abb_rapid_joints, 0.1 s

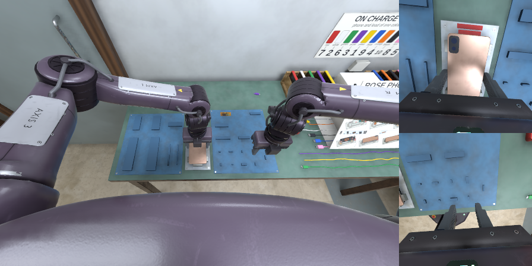R joints 100 60 -118 127 -71 -7 -27, 352 -234 109, 0 0 -100, 1 -100 0, 40. L joints 84 11 -113 90 -66 -6 -10, 416 7 29, 0 0 -100, 1 -100 0, 75. Torso joints 769. Base. Head 0 60. Camera 118 -1 660, 50 0 -87, 0 -100 0
T_ROB_R: MoveAbsJ [100.1,60.0,-118.1,126.6,-71.4,-7.4,-26.6], vmax, fine, tool0;
T_ROB_R: g_MoveTo 40.0;
T_ROB_L: MoveAbsJ [84.3,10.9,-112.7,90.5,-66.3,-6.1,-9.8], vmax, fine, tool0;
T_ROB_L: g_MoveTo 75.3;
Set_torso [768.6];
Set_base [0.0,0.0,0.0];
Set_head [-0.1,60.1];

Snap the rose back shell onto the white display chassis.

T_ROB_R: MoveAbsJ [100.2,60.0,-118.0,126.5,-71.6,-7.1,-26.7], vmax, fine, tool0;
T_ROB_L: MoveAbsJ [83.8,10.8,-113.1,90.0,-65.7,-6.3,-10.1], vmax, fine, tool0;
T_ROB_L: g_MoveTo 66.4;
Set_torso [767.3];
Set_base [0.0,-0.1,0.0];
